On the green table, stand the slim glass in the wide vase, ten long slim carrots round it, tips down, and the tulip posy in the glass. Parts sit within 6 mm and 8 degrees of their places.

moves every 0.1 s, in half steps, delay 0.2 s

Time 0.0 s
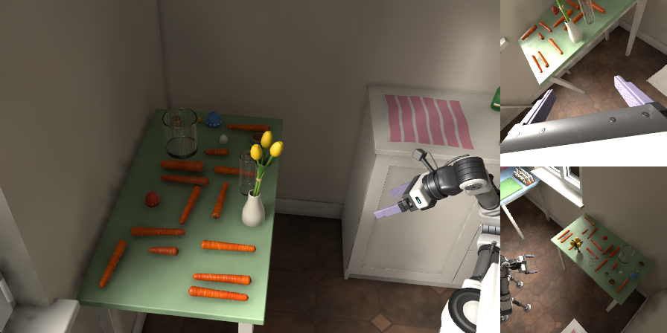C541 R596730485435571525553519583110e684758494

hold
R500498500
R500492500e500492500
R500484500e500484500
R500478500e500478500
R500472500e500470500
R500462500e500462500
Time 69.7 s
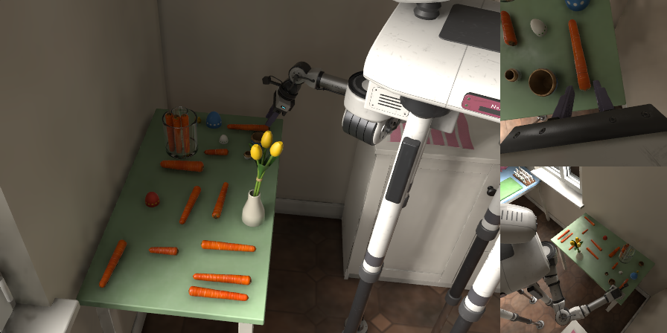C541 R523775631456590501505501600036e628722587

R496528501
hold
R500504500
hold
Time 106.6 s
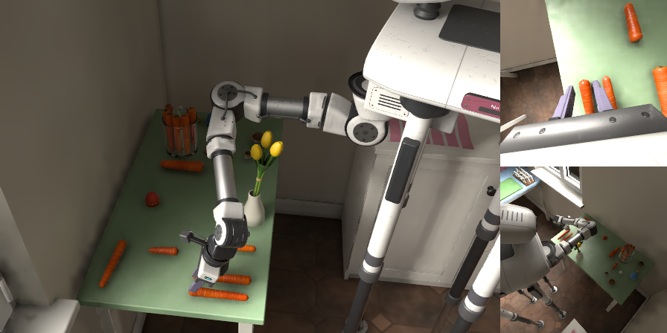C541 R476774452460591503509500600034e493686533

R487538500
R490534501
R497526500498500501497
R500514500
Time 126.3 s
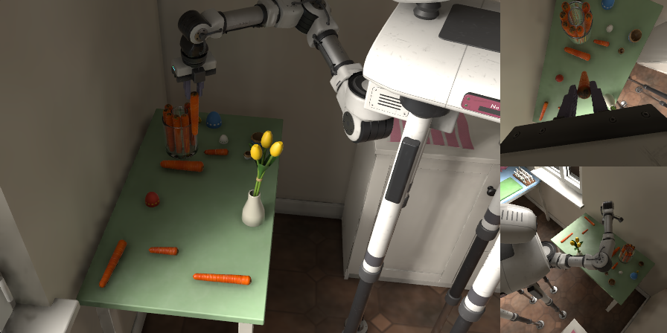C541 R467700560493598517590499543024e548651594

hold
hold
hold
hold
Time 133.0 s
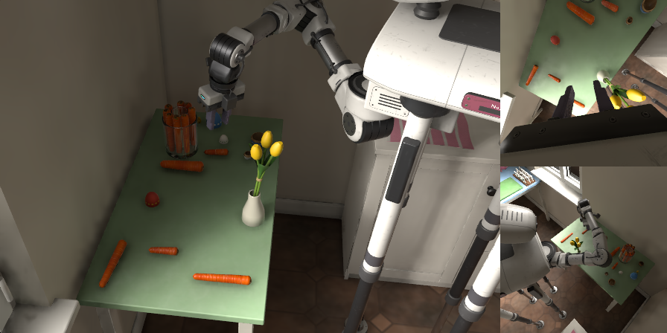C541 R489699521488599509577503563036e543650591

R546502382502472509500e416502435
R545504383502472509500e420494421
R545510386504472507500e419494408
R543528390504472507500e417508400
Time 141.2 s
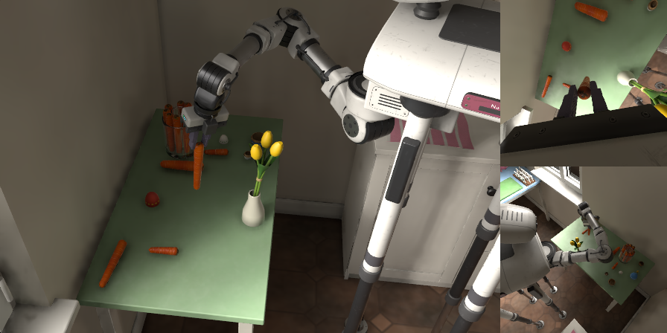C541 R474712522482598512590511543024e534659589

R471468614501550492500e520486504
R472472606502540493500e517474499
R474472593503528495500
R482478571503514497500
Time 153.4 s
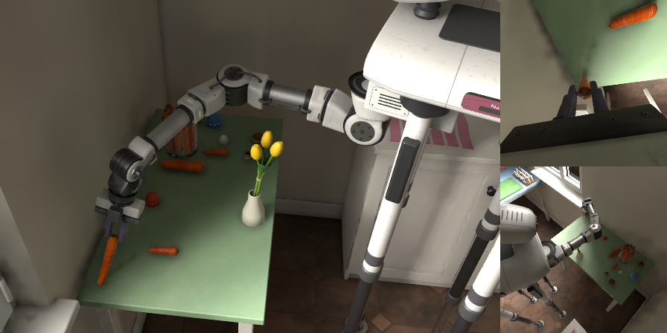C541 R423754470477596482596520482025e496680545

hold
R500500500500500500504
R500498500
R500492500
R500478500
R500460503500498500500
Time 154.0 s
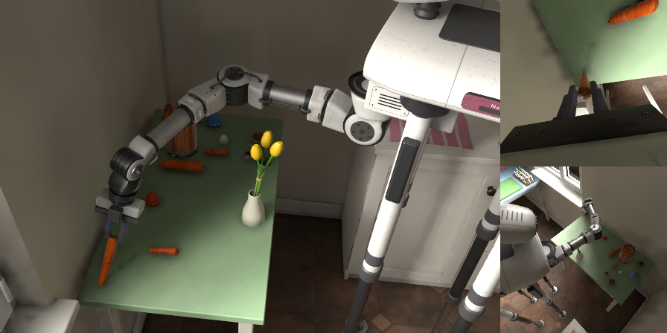C541 R423754470477595480596519481025e497681546

R502434512503496500500
R504416523504488502500
R508408543508468503500
R512414563514448507500
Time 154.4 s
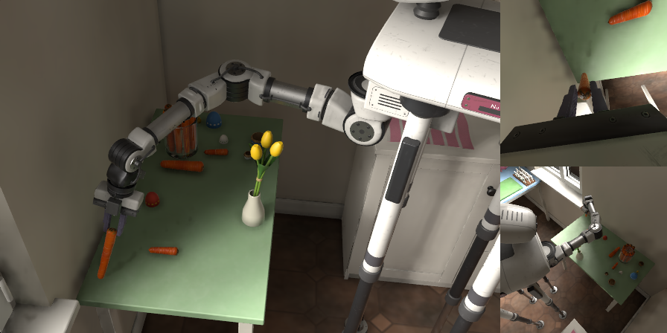C541 R423746471477595481597519483024e497677547

R514430572516438510500
R515446574516436510500
R515458574516436507500
R514468572516434507500
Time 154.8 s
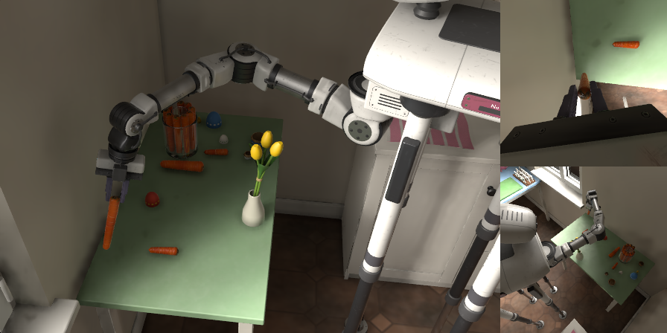C541 R425728483478596482595525517024e502668557

R514474569516434510500
R513476568516434510500
R513478568516434507500
R513478568515434508500
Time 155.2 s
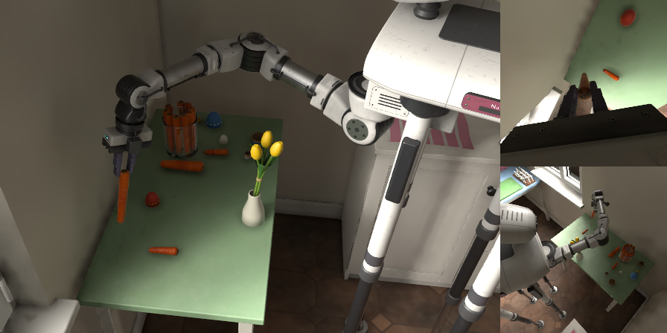C541 R428720499480596482573526563024e509666567

R513478568515434508500
R515478566514432507500
R515478566514432507500
R514478569514434507500
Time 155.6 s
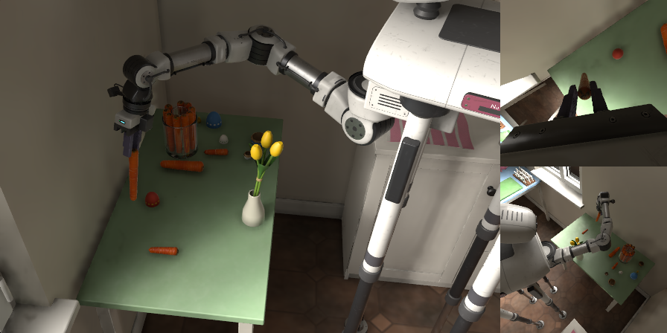C541 R431715513482597484533521592024e515665574

R515476574514434507500
R516474578514434507500
R516472584512432505500
R517470591512434505500
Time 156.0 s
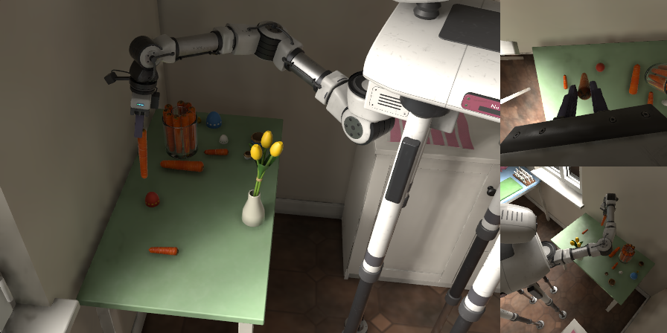C541 R434710529485598485483512598024e521665581

R518470592510442505500
R519472587507454505500
R513476568504474502500
R509484548
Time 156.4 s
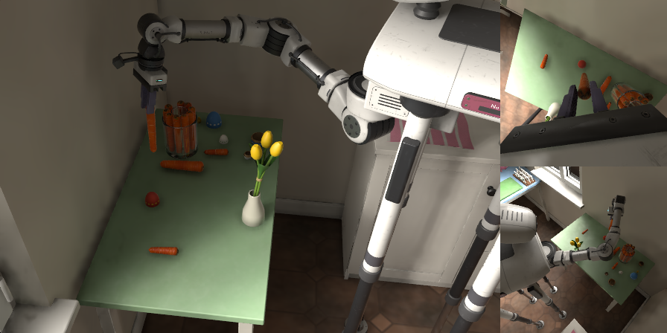C541 R437703548487598486440503580024e527665587

R505492525
hold
hold
hold
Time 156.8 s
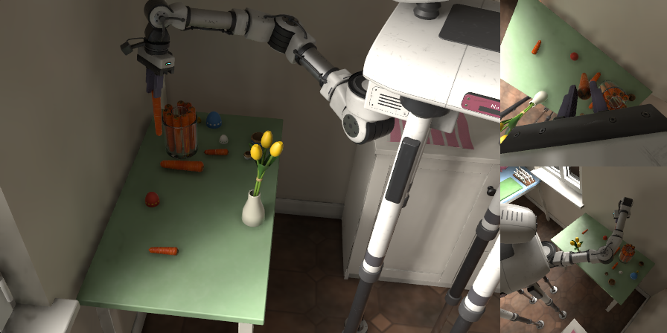C541 R439700559487598486431501572024e531664589

R500498518
R501498538
R503498563503498500500
R505498577
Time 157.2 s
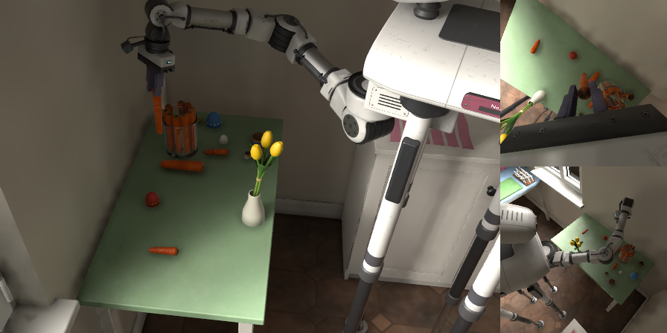C541 R440700561487598486431501572024e531664589

R507496591504498499500
R506496600504498499500
R506498603504498499500
R506500603506498498500
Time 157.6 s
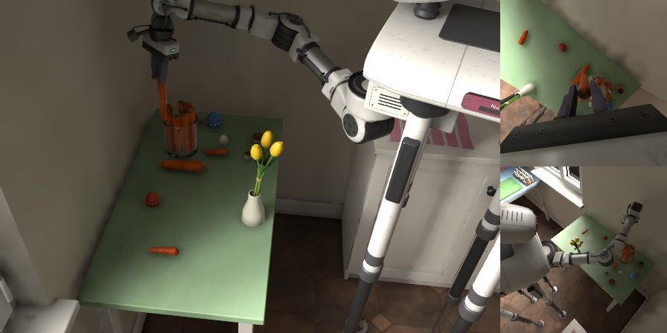C541 R440699579488599488430500571024e534664591

R505504595
R505508585504498499500
R506516569
R503526550
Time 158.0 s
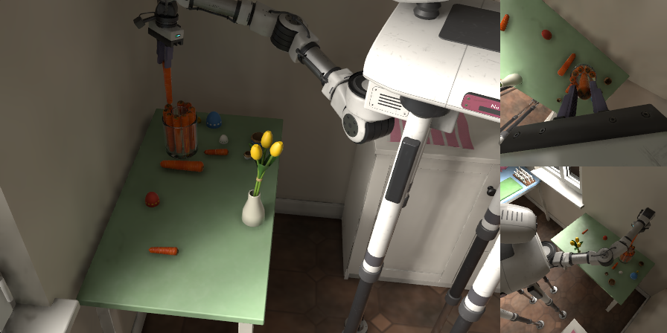C541 R441700600489599491429499570024e534664591

R501538526
R499548508
R500562500503500500500
R502576499
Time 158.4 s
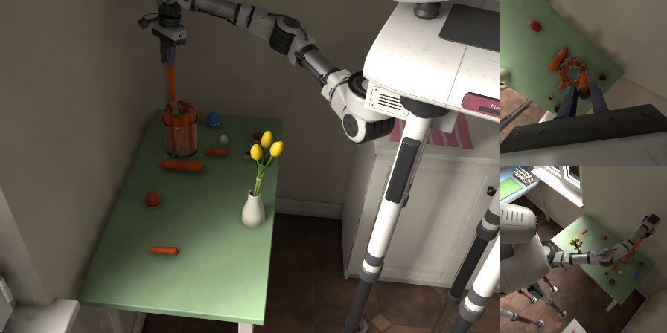C541 R442706609489599491428498570024e533667591

R500588500500500500500
R498592501
R499584498
R502570499
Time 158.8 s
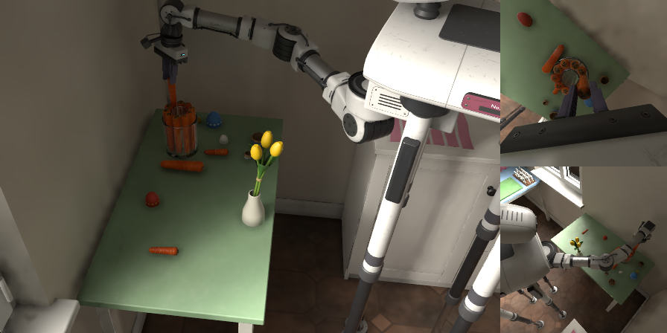C541 R442723609489599492428498570024e535674594

R502550499
R500534500
R500520500
R500516500
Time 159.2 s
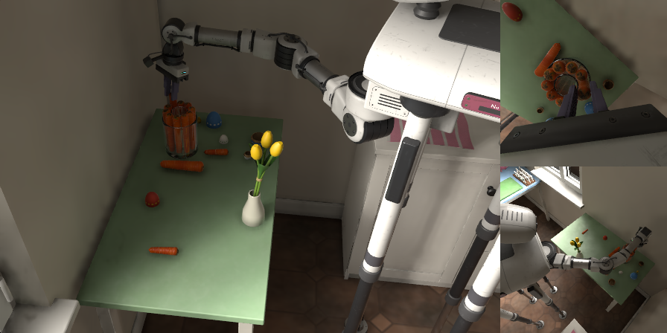C541 R442737608489599492428498570024e536682596

R500514500
R500514500
R500512500
R500512500500500500510
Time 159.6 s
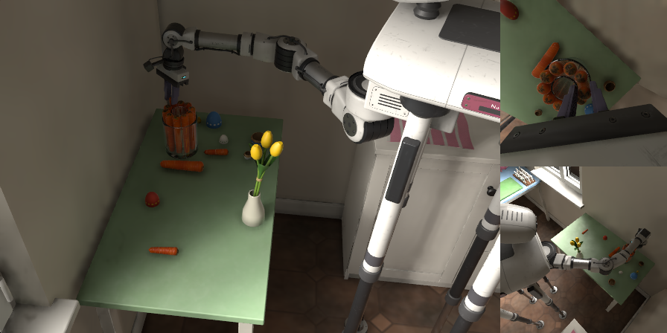C541 R442741608489599492429498570024e536684596

R500508500500500500507
hold
hold
R500500500
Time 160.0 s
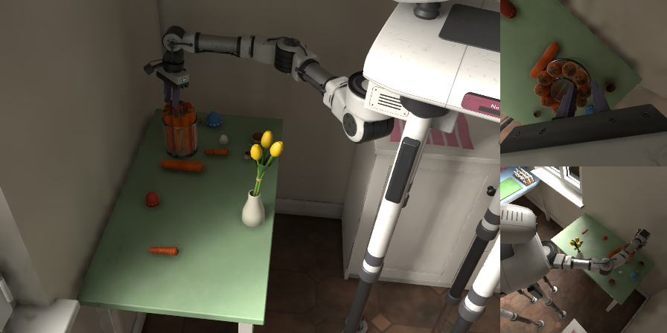C541 R442743608489599492429498570034e536685596

hold
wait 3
R503482497
R511462491
R532456473e538490520
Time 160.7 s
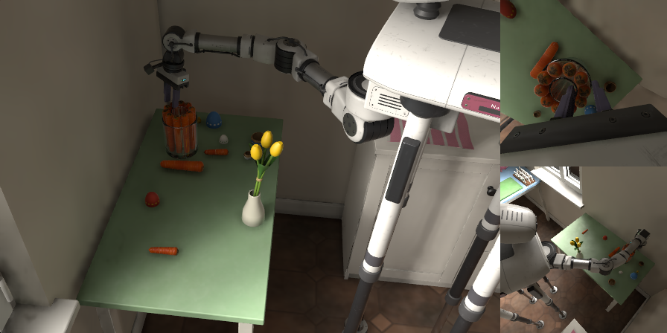C541 R442743608489599492429498570031e536685596

R555464450500500500509e563492531
R575482434
R584498423
R589508419496498501500
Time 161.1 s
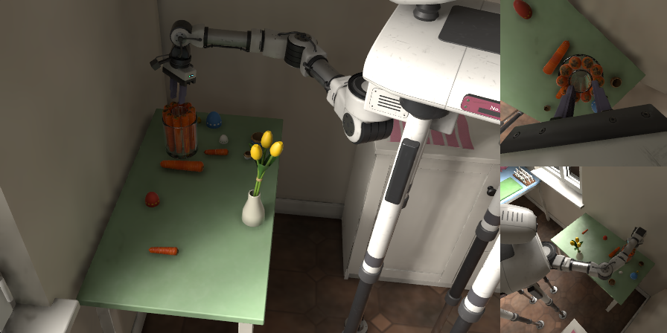C541 R450734601489599493428497570033e544683600

R589514416490496501500
R588516412475486505500
R585516409459476511500
R581514413449470517500
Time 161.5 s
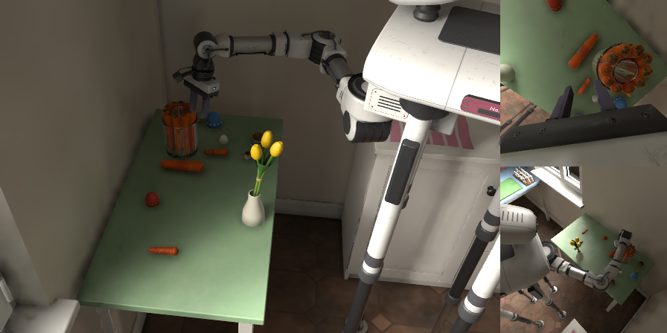C541 R469736583488598488427499568040e563684606

R576510414446468523500
R572506418445468525500e584618476
R567504422445470528500
R566504423446472533500
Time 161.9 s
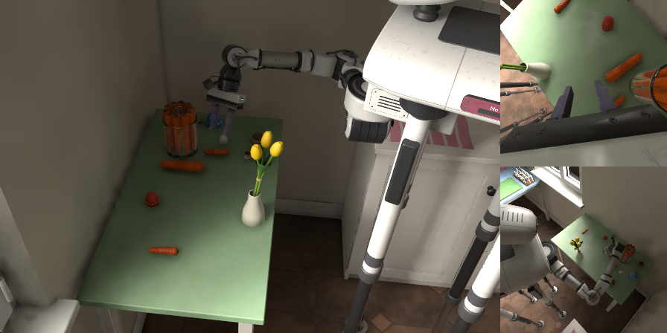C541 R487738565481585451413508549040e583701608

R567504424446476535500
R573502422447478537500
R577500421447482537500
R574502426455486533500
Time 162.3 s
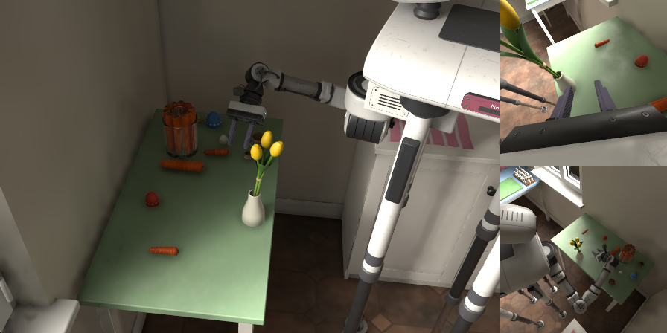C541 R501738549476554420404500529040e600727597

R566502436467490526500
R551504452482494516500
R534504466492498506500
R518504482497498503500
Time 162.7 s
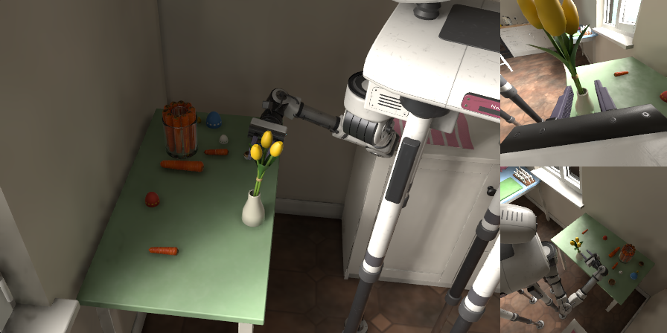C541 R516738534474524406404486523040e615749575

hold
hold
hold
hold
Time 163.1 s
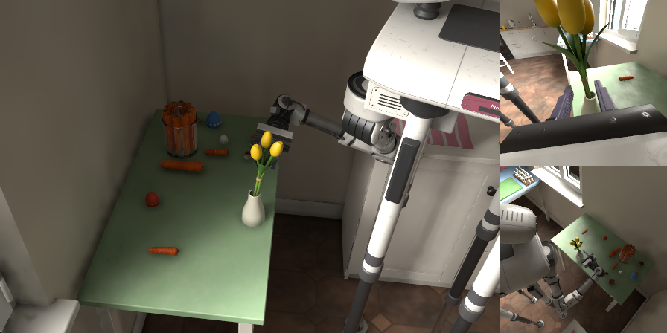C541 R519738531475521406404484522040e619751569

hold
R501502502
hold
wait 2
R494504481
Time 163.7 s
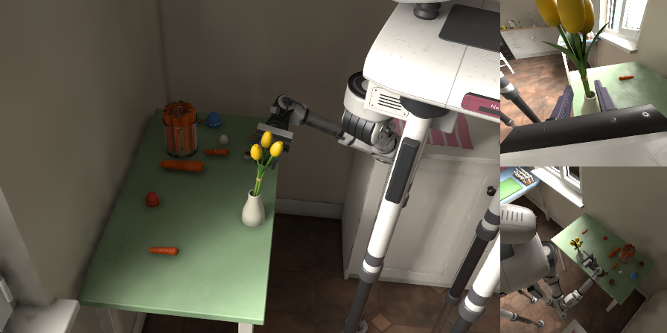C541 R520738531475521406404484522040e619751569

R489508462499500498497
R485510452
R485512452
R488510455
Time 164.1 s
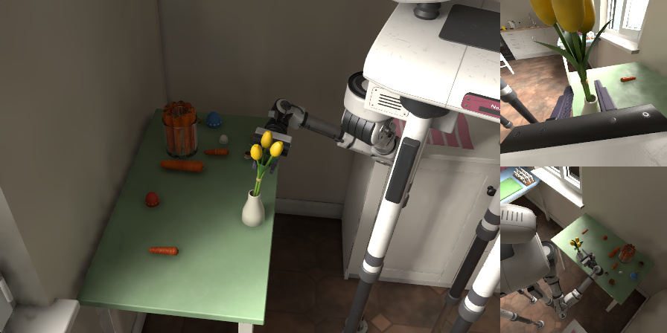C541 R518739526475521405404485522040e619752569

R490508464502500499497e492510491
R494504481e495508494
R498500494500500500497
hold
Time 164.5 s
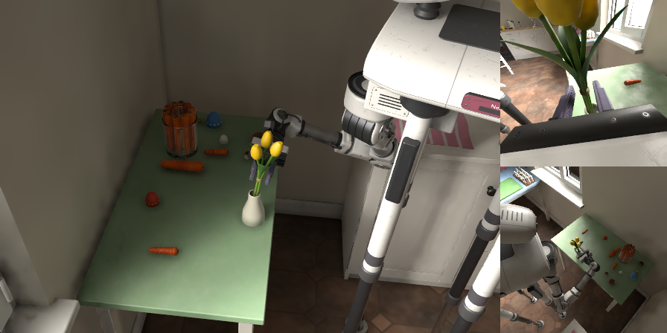C541 R516741517475521405404485522034e617754567

R500500500500500500497
hold
R500500500500500500497
hold
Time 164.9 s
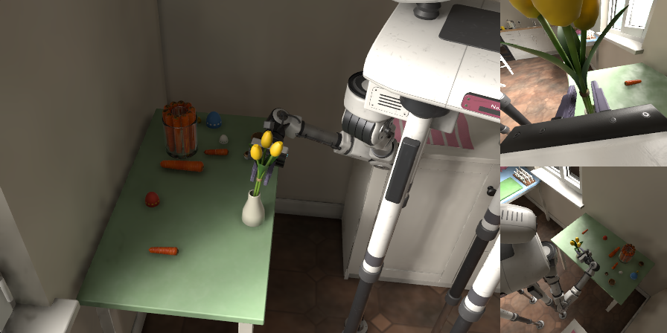C541 R515741517475521405404485522028e616754567

R501500502500500500497
hold
R500500500500502500497
hold
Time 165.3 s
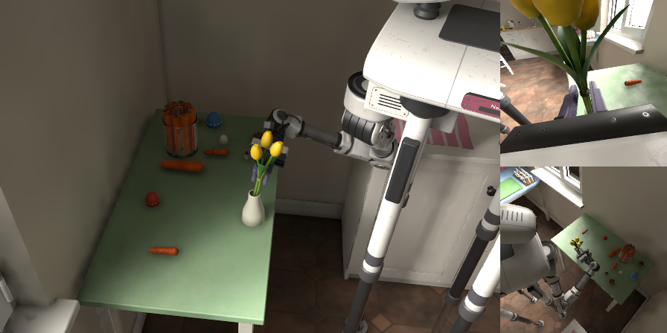C541 R516741517475521405404485522022e617754567

R500500500500500500497
hold
R500500500500500500497
hold
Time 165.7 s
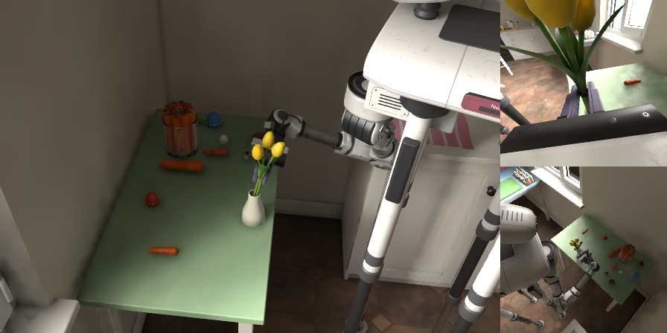C541 R516741517475521406404485522016e617754566

hold
hold
R494492500500500494500
R487482500500500487500
R484470500499500483500
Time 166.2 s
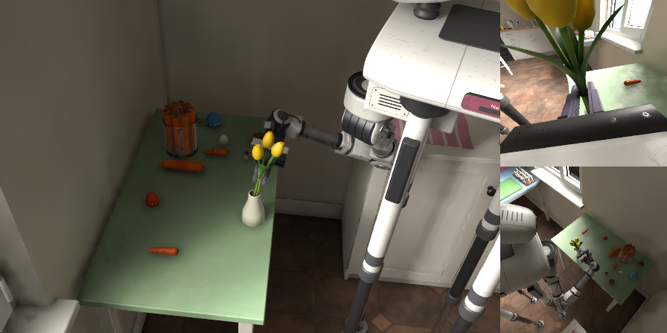C541 R515741517475521406404486523015e617754566

R484458503497500481500
R490440501500500487500
R496426501
R500414500499500498500e469482534
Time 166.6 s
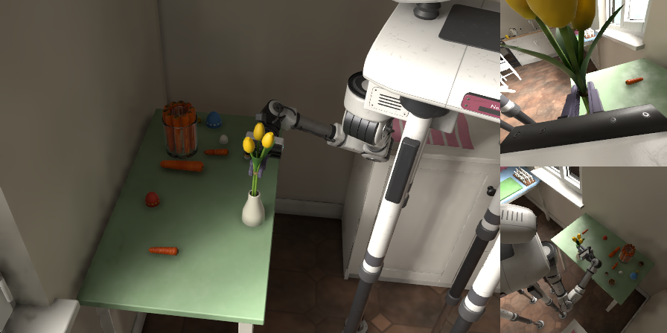C541 R512734518478523405403498522015e611752573

R500406500
R497402500500502500500
R495404504502504499500
R489408515509512495500
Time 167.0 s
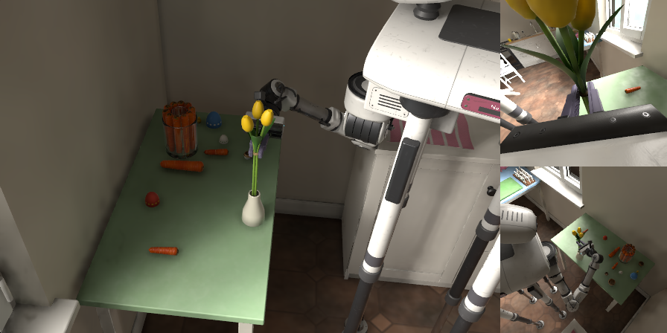C541 R513715518478525406403500522015e604747582

R475416529513520491500
R459434548515526490500
R446454567517532489500
R438476579518538490500
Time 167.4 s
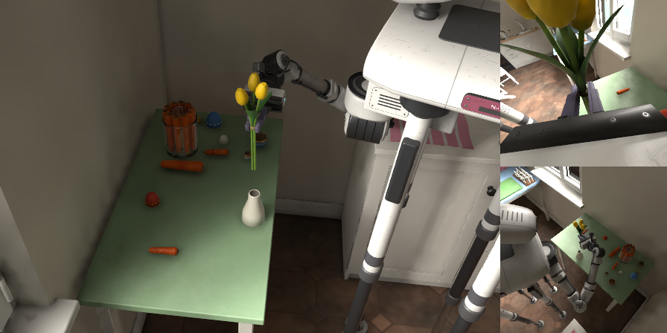C541 R509697522470534411405503532015e597731595

R434492583516542491500
R431502585515544493500
R431504588515548495500
R432504590511550501500e522446507
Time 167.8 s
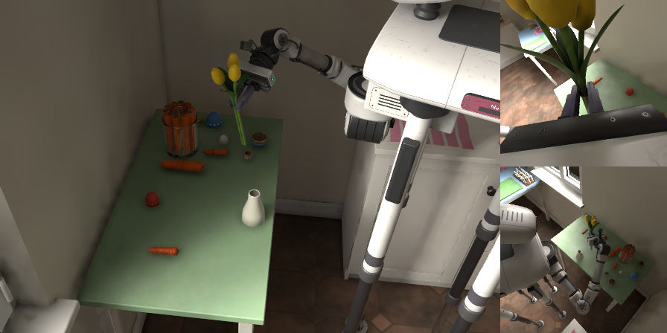C541 R495693538450547427419504558015e597714603

R432502590508552503500
R433500588504552507500
R433500588502552512500
R435500590500548516500
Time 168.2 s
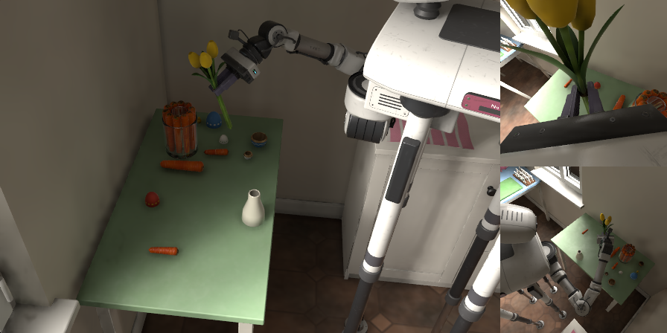C541 R480693557428552453445500584015e601702605

R435498590499546517500
R436498589496542520500
R438496587494538521500
R439498583494532521500
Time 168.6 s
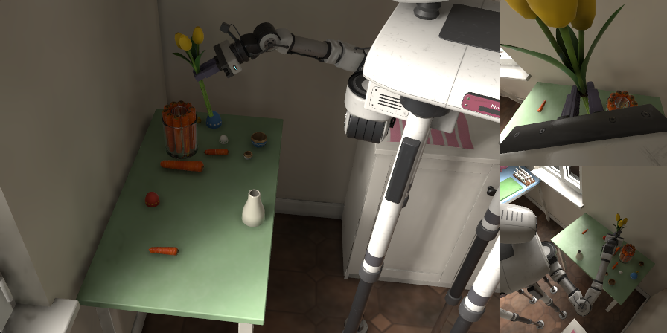C541 R466692576411542481477497597015e601697606

R443500578496526520500
R451504568496520517500
R457510558496514514500
R468526543
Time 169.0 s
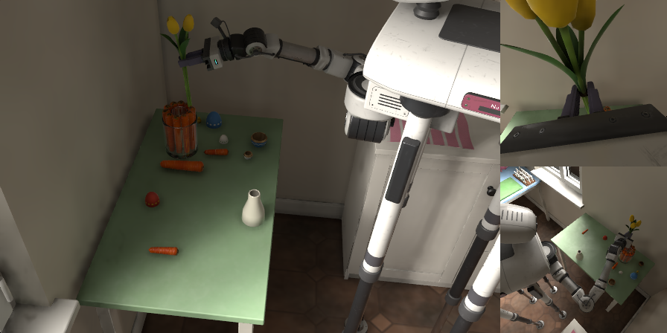C541 R453691593404528499499500600015e594704606

R479540528
R490540513
R498538504
R501538502500502500500
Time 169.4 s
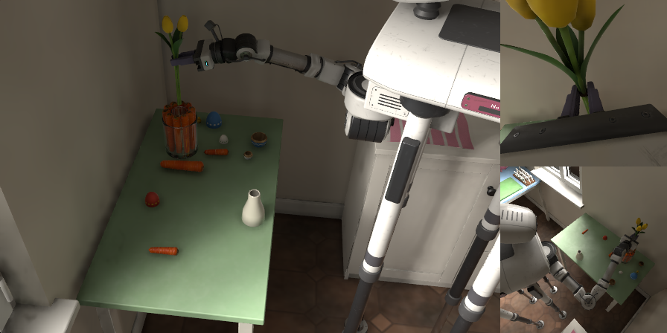C541 R447697601403524503503502600015e589710605

R500538500
R500544500
R500552500
R500562500e510534487
